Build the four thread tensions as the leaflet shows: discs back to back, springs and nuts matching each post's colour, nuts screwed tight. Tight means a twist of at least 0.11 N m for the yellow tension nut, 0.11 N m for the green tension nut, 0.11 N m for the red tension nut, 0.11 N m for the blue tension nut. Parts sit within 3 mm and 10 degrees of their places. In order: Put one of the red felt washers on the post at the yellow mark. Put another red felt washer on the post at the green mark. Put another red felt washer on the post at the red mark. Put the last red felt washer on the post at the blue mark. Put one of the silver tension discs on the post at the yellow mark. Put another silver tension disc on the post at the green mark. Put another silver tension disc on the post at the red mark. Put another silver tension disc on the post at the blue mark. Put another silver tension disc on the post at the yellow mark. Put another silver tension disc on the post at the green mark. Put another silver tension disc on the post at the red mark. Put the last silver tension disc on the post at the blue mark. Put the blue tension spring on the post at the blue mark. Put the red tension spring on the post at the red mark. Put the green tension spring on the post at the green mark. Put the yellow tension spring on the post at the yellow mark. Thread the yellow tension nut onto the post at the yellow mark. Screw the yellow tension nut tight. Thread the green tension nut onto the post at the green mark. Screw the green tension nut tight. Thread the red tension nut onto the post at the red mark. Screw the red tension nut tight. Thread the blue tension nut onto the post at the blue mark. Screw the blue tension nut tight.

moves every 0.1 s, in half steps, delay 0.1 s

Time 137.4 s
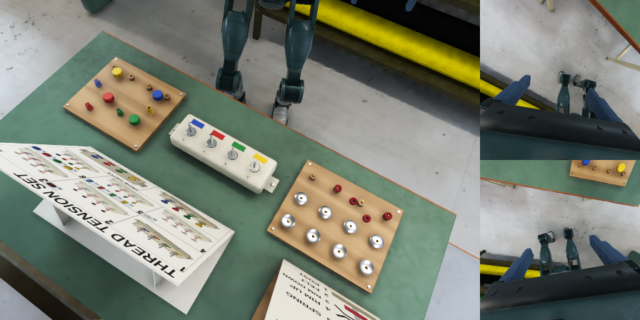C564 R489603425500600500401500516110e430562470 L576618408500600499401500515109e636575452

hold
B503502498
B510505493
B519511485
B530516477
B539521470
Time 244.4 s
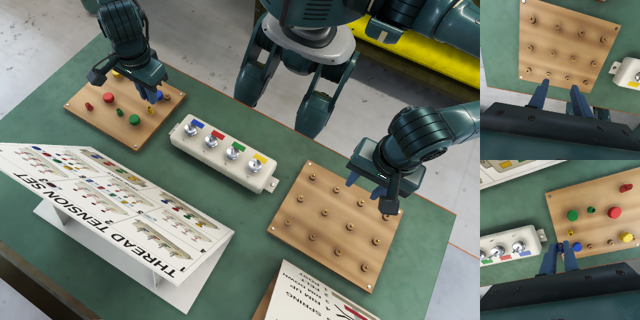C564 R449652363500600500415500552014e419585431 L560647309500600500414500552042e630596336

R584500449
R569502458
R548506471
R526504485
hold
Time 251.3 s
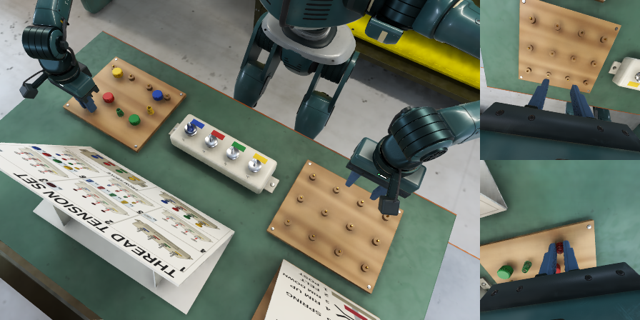C564 R401669371500600500414500552014e412598444 L560647309500600500414500552042e630596336

R536420488
R562430479e510462487
R581452472e512468473
R595474466e514476465
R599488466e514482459
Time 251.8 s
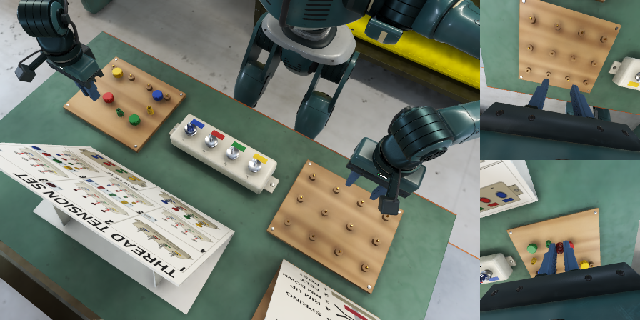C564 R413653367500600500414500552014e414591442 L560647309500600500414500552042e630597336

R599496466e516486455
R601500464e520488450
R601500464e525486446
R601500464
R599498466
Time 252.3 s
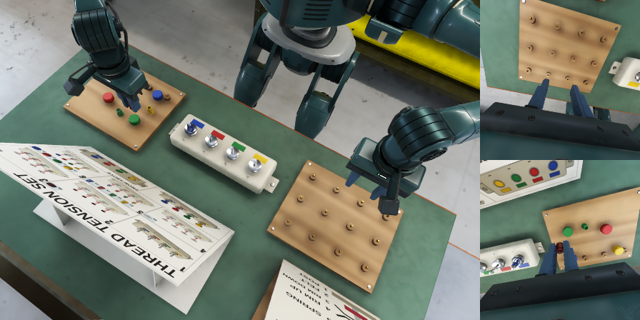C564 R440652358500600500414499552014e419587430 L560647309500600500414500552042e630597336

R602500466
R601500464
R599500466e546490438
R596500465e550488443
R590500467
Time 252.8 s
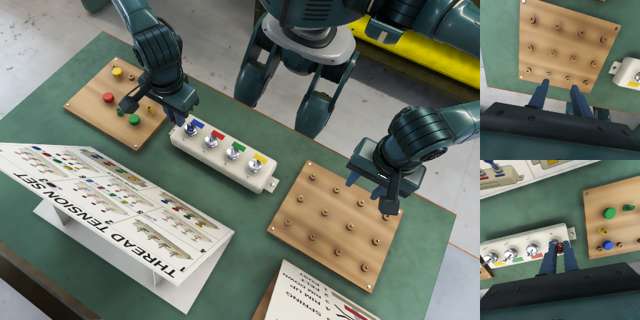C564 R466652349500600501414499552014e429585413 L560647309500600500414500552042e630596336

R571506474
R548510484
R525508494
hold
R500500500
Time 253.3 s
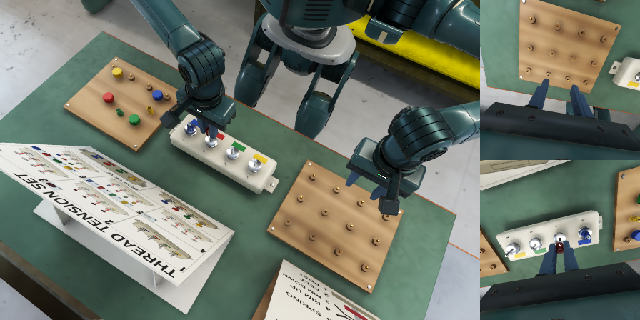C564 R483653344500600501414500552014e439585403 L560647309500600500414500552042e630596336

hold
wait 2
R500504500
R500508500
R501510502
R500510500
